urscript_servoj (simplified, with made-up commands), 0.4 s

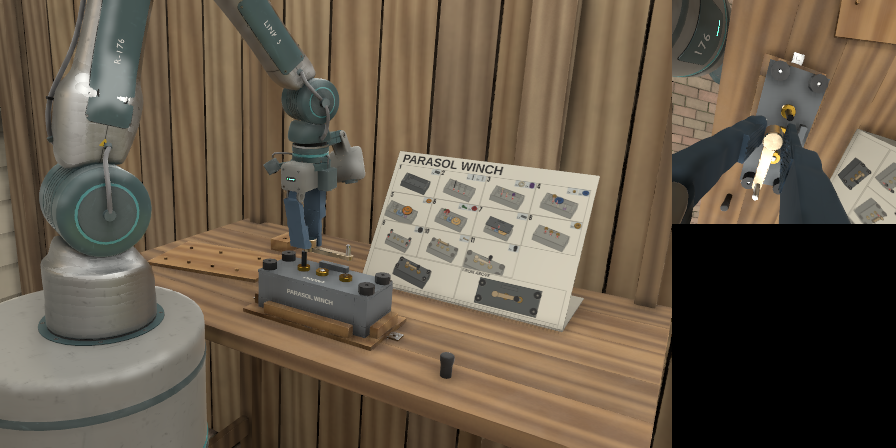R joints 10 6 133 2 37 65, 398 -57 145, 6 1 -100, 97 23 6, 23. Torso joints 169. Base. Camera -322 -802 465, 70 66 -27, 70 -72 4
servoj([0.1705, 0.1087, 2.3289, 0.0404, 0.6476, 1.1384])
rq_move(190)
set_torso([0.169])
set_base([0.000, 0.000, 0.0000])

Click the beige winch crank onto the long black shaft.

servoj([0.1609, 0.1081, 2.3283, 0.0393, 0.6483, 1.1488])
rq_move(216)
